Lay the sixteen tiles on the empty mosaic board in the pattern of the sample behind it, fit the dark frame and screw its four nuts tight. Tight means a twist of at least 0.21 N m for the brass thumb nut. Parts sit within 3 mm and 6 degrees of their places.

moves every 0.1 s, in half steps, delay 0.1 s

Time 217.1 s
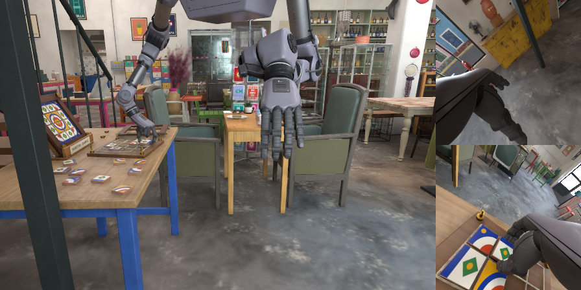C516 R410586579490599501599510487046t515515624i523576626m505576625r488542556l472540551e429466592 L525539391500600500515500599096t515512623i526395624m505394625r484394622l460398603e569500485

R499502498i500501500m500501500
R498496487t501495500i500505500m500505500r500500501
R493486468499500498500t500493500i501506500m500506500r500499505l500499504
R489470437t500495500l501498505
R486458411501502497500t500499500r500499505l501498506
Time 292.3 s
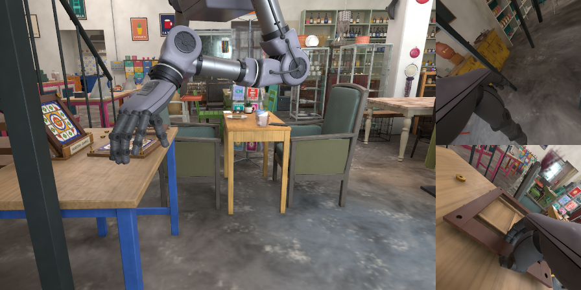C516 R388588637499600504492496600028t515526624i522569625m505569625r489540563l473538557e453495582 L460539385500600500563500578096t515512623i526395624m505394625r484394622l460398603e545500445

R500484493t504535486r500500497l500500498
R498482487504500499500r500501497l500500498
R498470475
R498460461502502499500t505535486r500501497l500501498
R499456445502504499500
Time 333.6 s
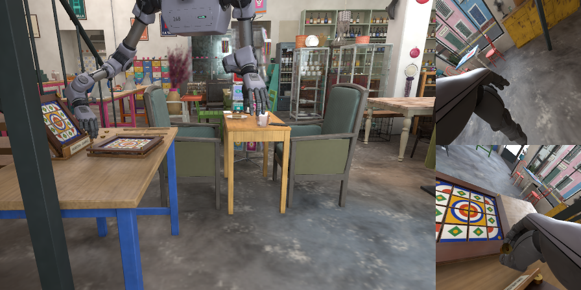C516 R353574561500600499583499444020t515529624i522564625m505563625r488543556l472540551e371494630 L528539512500600500480500598096t515512623i526395624m505394625r484394622l460398603e537500616

R495500453503396501500
R492500455503396501500
R489500459504396502500
R488498460504396502500
R488498465504400502500
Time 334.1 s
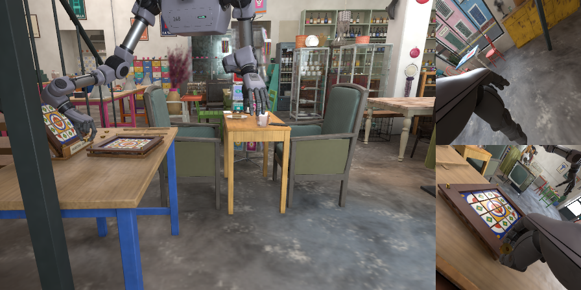C516 R351574549501600497595500532020t515529624i522564625m505563625r488543556l472540551e379498590 L528539512500600500480500598096t515512623i526395624m505394625r484394622l460398603e537500616

R509504489504418502500
R535512520505440504500
R541520535505466504500
R529520526504482502500
R508510509
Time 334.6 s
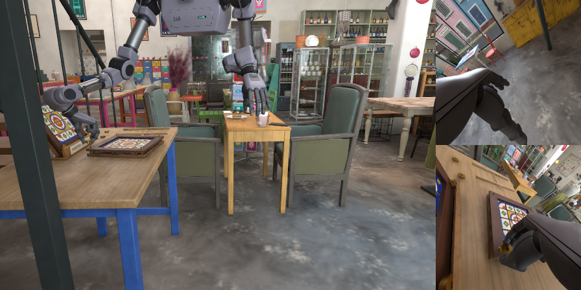C516 R356577549501600499564500577020t515529624i522564625m505563625r488543556l472540551e390501585 L529539513500600500480500598096t515512623i526395624m505394625r484394622l460398603e537500616

R501504502
hold
hold
hold
R498502504
R496504505
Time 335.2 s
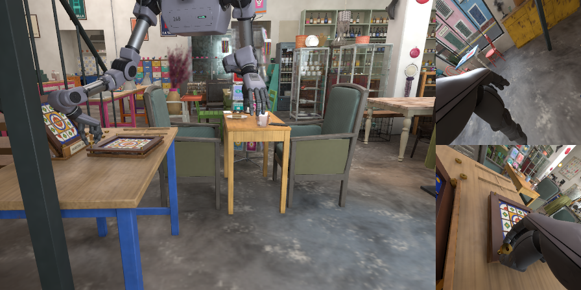C516 R356578550500600500563500578020t515529624i522564625m505563625r488543556l472540551e390501585 L528539512500600500480500598096t515512623i526395624m505394625r484394622l460398603e537500616

R496506505
R497506499
R499506498
R500506500
hold
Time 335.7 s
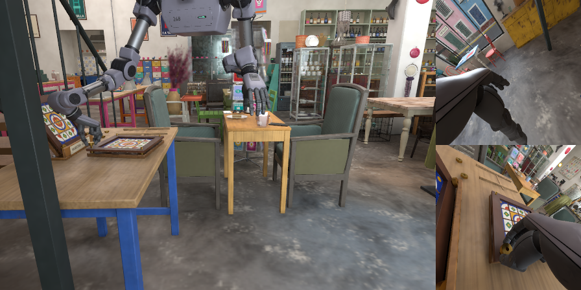C516 R356579550500600500563500578020t515529624i522564625m505563625r488543556l472540551e390501584 L528539512500600500480500598096t515512623i526395624m505394625r484394622l460398603e537500616

hold
hold
R500504500
R500508500
R500508500
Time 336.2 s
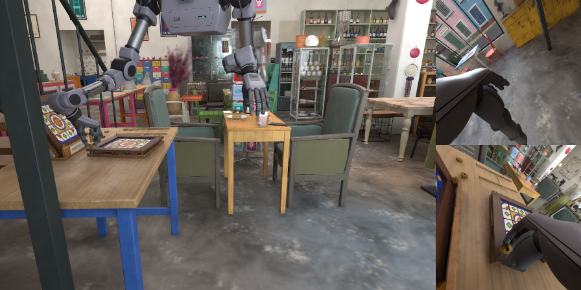C516 R356580551500600500563500578020t515529624i522564625m505563625r488543556l472540551e390500584 L528539512500600500480500598096t515512623i526395624m505394625r484394622l460398603e537500616

R500506500500504500500
R500502500500520500500
R503500501498542501500
R504500502498572501500
R504502502500596500500
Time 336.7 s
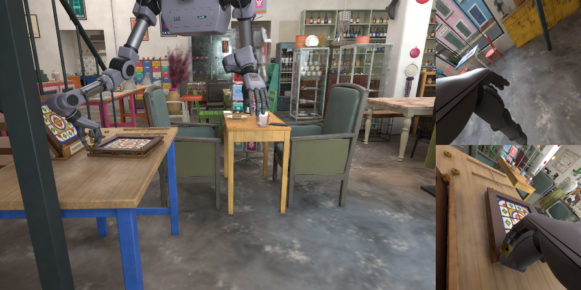C516 R356581551499600500577501564020t515528624i522564625m505562625r488543556l472540551e386500587 L528539512500600500480500598096t515512623i526395624m505394625r484394622l460398603e537500616

R504502502499610498500
R504500502499612498500
R506500501499614498500
R504502499499614498500
R504502499497614499500
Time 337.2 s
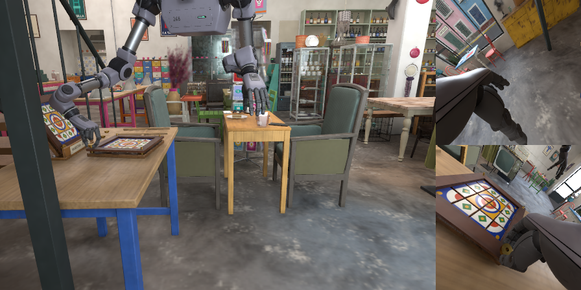C516 R356581551499600501596501474020t514527624i522563625m505562625r488543556l472540551e378501613 L528539512500600500480500598096t515512623i526395624m505394625r484394622l460398603e537500616

R504500499497616499500
R504500499496612501500
R506502498496612501500
R506502498496610501500
R505502497497608499500
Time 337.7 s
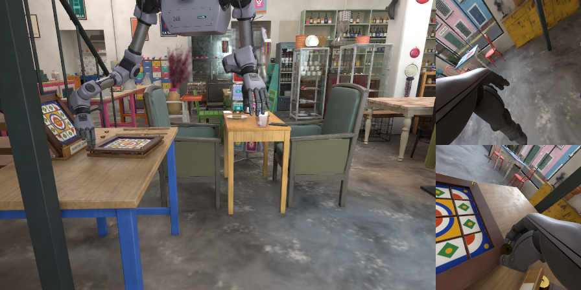C516 R356581550500600501528501404020t513527624i522563625m505562625r488543556l472540551e387501637 L528539512500600500480500598096t515512623i526395624m505394625r484394622l460398603e537500616

R505500497498602501500
R505500497499602503500t504515497
R505502497499600503500
R504502495499602503500
R504502495499604503500
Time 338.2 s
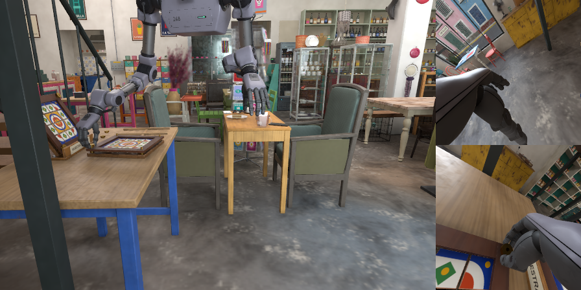C516 R356581550501600500442501419020t513528625i522563625m505563625r488543556l472540551e408507636 L528539512500600500480500598096t515512623i526395624m505394625r484394622l460398603e537500616

R504502495499608503500t505515496m500492496
R502500496501610502500
R501500494501612502500
R501500494501614502500
R501500494501612502500
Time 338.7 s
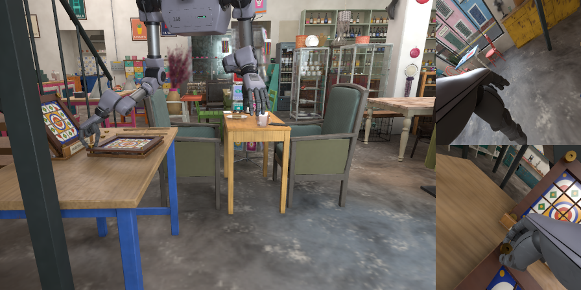C516 R356581550501600499400501502020t515529625i522564625m505563625r488543556l472540551e418511617 L528539513500600500480500598096t515512623i526395624m505394625r484394622l460398603e537500616

R499500496503612501500
R499500496503612501500
R499500496503612501500
R499500498502610499500
R499500498502612499500
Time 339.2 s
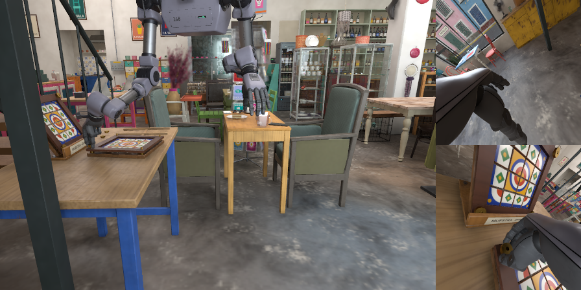C516 R356582550499600499447501585020t516529624i522564625m505563625r488543556l472540551e409508593 L528539513500600500480500598096t515512623i526395624m505394625r484394622l460398603e537500616

R499500498502606499500t502513496i499492497m500492497
R499498498502586499500
R499498498501554497500
R499498498501526497500
R499498498502510499500
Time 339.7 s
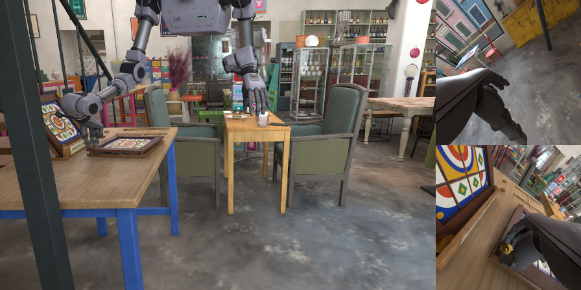C516 R356582550500600499516501599020t516529624i522564625m505562625r488543556l472540551e398503584 L528539512500600500480500598096t515512623i526395624m505394625r484394622l460398603e537500616

hold
hold
Rt501511498i500494499m500494498
Rt500504499i500498499m500498499
R502496499t500499500i500501500m500501500
R502494499500496500500
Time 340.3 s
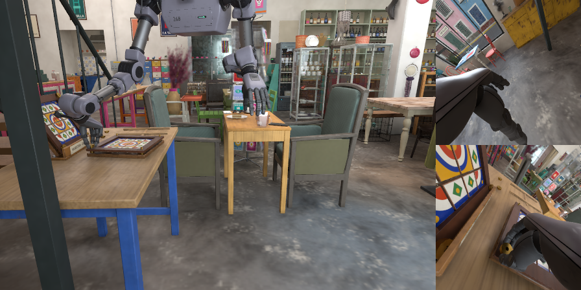C516 R356581550500600500518500598021t516528624i522565625m505563625r488543556l472540551e398503583 L528539512500600500480500598096t515512623i526395624m505394625r484394622l460398603e537500616

R502492499500478500500t500499500
R501492502500456500500t500499500i500501500m500501500
R501496502500428500500t500497500i500502500m500502500
R500498500500404500500t500496500i500505500m500507500r500499502l500499502
R500500500500390500500r500499505l501498505
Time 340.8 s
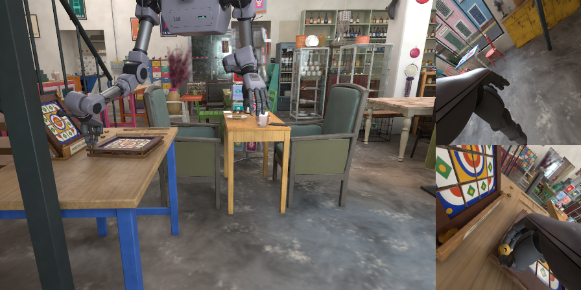C516 R356580550500600500480500598026t515526624i522568625m505566625r488543556l472540551e406507590 L528539512500600500480500598096t515512623i526395624m505394625r484394622l460398603e537500616

R501500502500388500500r500499505l501498506
R500500500499388503500i500500501r500499505l500498505
R500500500499386503500i500499500r500499505l500499503
R501502502498390501500i500499500r500499505l500500502
R500500500498388501500
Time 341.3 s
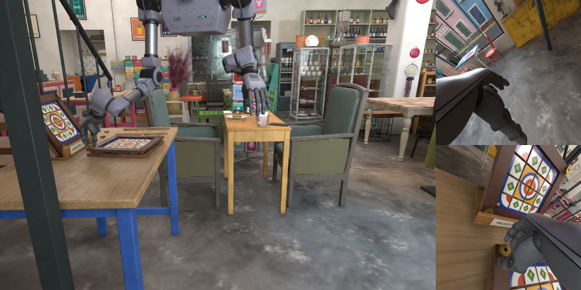C516 R356580550500600501407500537033t515523624i523571626m505571625r489541563l473537558e418511613 L528539512500600500480500598096t515512623i526395624m505394625r484394622l460398603e537500616

R500500500498386501500l500500501
R500500500497386499500
R500500500497386499500
R498500501497390499500
R500500500497392499500
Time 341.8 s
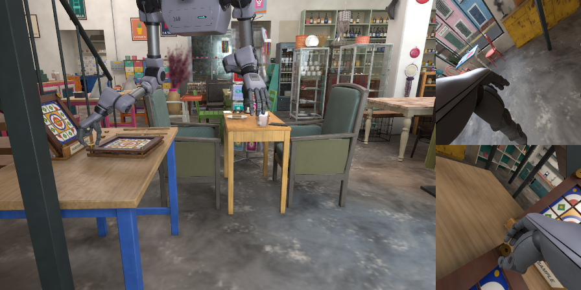C516 R356580550500600501419500441033t515523624i523570625m505571625r489540566l473538559e411508634 L528539512500600500480500598096t515512623i526395624m505394625r484394622l460398603e537500616

R498498501497396499500
R500498500499398498500
R500500500499398498500
R499500498499396496500
R500498500499394496500
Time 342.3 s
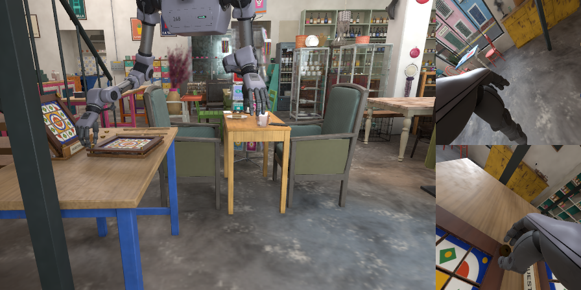C516 R356580550498600501498501400033t515523624i523570625m505571625r489540566l473538559e390501639 L528539512500600500480500598096t515512623i526395624m505394625r484394622l460398603e537500616

R499496498499390496500
R500498500501386497500
R499496498501388497500
R502496499502388496500
R502498499502386496500
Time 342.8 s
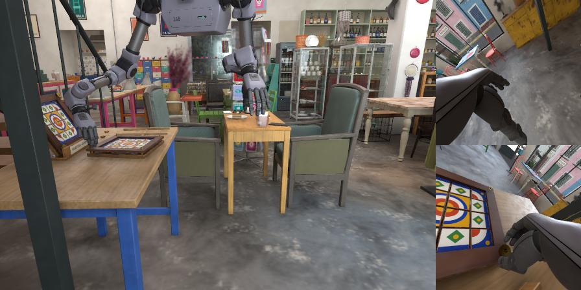C516 R356580550498600499582501442033t515523624i523570625m505571625r489540566l473538559e377500620 L528539512500600500480500598096t515512623i526395624m505394625r484394622l460398603e537500616

R502498499502386496500
R500500500503386498500
R500500500504386499500
R502502499503390501500
R502502499503394501500
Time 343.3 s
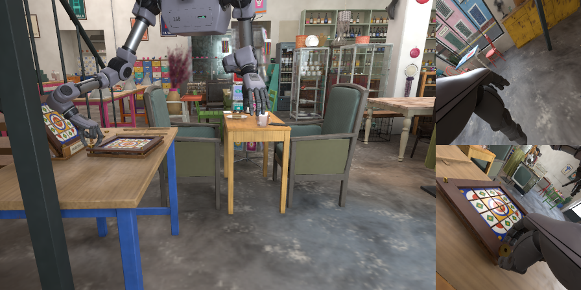C516 R356580550500600498593501538033t515523624i523570625m505571625r489540566l473538559e384500591 L528539512500600500480500598096t515512623i526395624m505394625r484394622l460398603e537500616

R500504500504418499500
R502504499504452499500
R500502500503478501500
R498502501501492502500
R500500500501498502500
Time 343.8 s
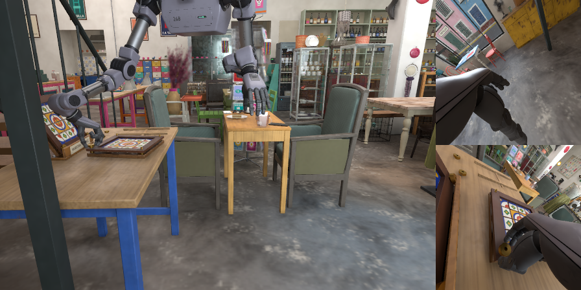C516 R356581550501600500563500578033t515523624i523570625m505571625r489540566l473538559e390500583 L528539512500600500480500598096t515512623i526395624m505394625r484394622l460398603e537500616

hold
hold
Rt500504500i500496500m500497500
Rt500505500i500495500m500495500
Ri500495500
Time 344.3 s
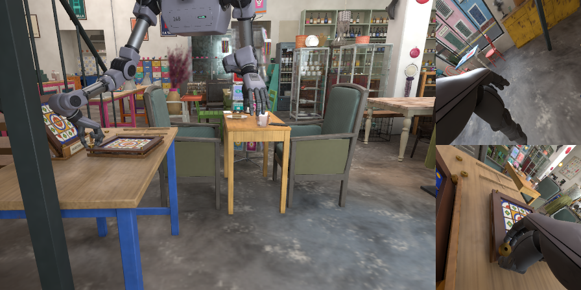C516 R356581550500600500563500578027t515526624i522568625m505569625r489540566l473538559e390500583 L528539512500600500480500598096t515512623i526395624m505394625r484394622l460398603e537500616

Rt500504500i500495500m500495500
Rt500499500i500499500m500495500
Rm500495500
Rm500495500
Rt500502500i500498500m500499500
Rt500508499i500496499m500498499r500500499l500500499
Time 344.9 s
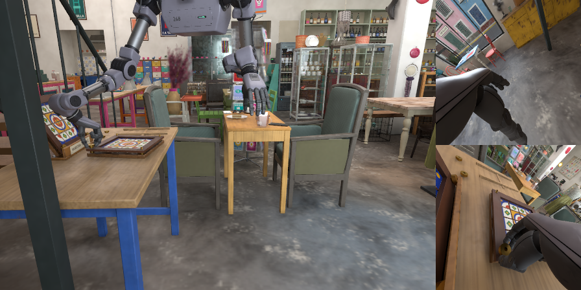C516 R356581550500600500563500578023t515526625i522566626m505562626r489540566l473538559e390500583 L528539512500600500480500598096t515512623i526395624m505394625r484394622l460398603e537500616

Rt500510498i500495499m500498498r500500497l500500497
R500502500500512500500t500508498
R500502500500532500500t501508498i500495499m500496499r500500497
R500500500500562500500t501509497i500494498r500500497l500500498
R501500502500588500500m500497499l500500498
R499502503500606500500t502510497i499493498m500497498r500500497l500500498
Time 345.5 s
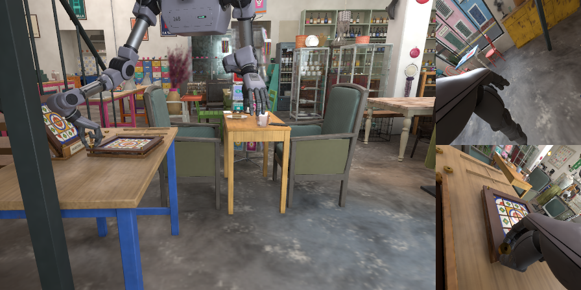C516 R356581550500600500583500556019t514528624i522564625m505561625r489540561l473538556e384500588 L528539512500600500480500598096t515512623i526395624m505394625r484394622l460398603e537500616

R499500503499612498500t503512497m500497498r500501497l500501498
R499500503497614499500t503514496i499493498m500496498l500501498
R501500504497614499500t503514497r500501497l500501498
R502500503499614498500i499492498m500496499r500501498l500501498
R502500503499614498500t504514497r500501498
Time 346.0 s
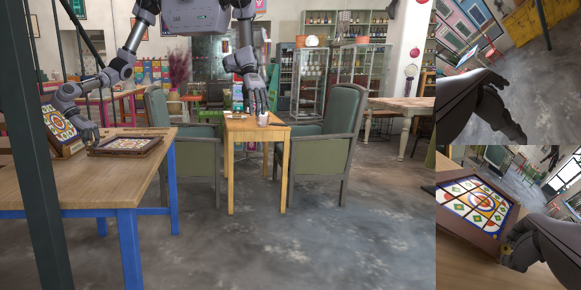C516 R356581550499600501593501462018t513529624i522564625m505560624r488542557l473539553e378500616 L528539512500600500480500598096t515512623i526395624m505394625r484394622l460398603e537500616

R504502502497614499500
R504502502497614499500
R504502502497610499500t505514496r500501500l500501499
R506502501496606501500
R506500501497604502500
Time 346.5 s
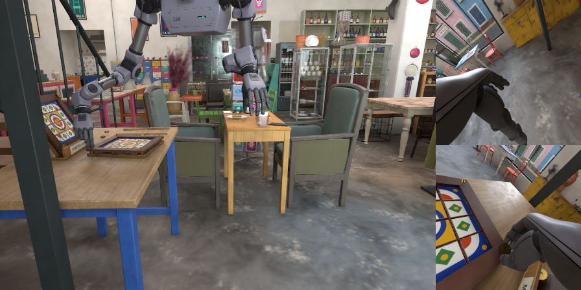C516 R355581550500600501518501402018t514529624i522564625m505560624r488543556l472540551e388501638 L528539512500600500480500598096t515512623i526395624m505394625r484394622l460398603e537500616

R507500500498600501500
R506502498498598501500
R505502497498600501500
R507500496499602503500
R507500496499608503500
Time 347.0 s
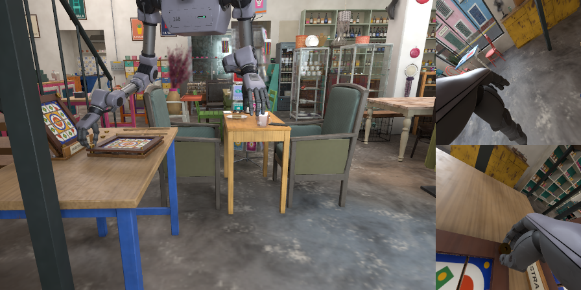C516 R355581551501600500435501424018t514529624i522564625m505560625r488543556l472540551e409507635 L528539513500600500480500598096t515512623i526395624m505394625r484394622l460398603e537500616

R506502494499608503500
R504500495499614503500
R503500493501612502500
R503500493501612502500
R501500494501612502500
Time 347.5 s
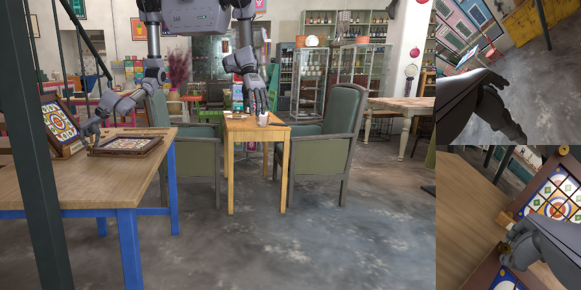C516 R356581551501600499401501511018t514529624i522564625m505560625r488543556l472540551e418511616 L528539513500600500480500598096t515512623i526395624m505394625r484394622l460398603e537500616

R501500494501616502500
R498500494502614499500
R498500494502614499500t505514497m500497499
R499500496502612499500
R498500497502608499500
